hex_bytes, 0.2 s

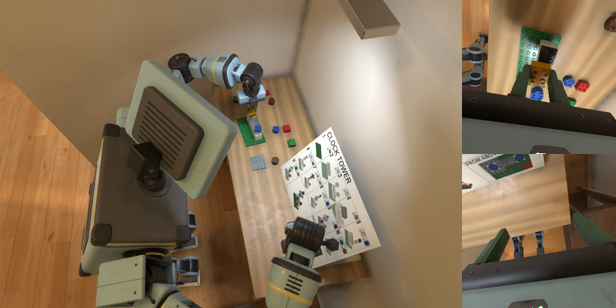R 164 912 176, 0 100 0, 13 0 -99, 110. L 58 999 790, 1 100 -1, 96 0 26, 30. Base. Camera 1116, -2 87 50, 100 3 0

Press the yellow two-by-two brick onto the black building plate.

8008008008008008000008C288584B800800800FF8800800800
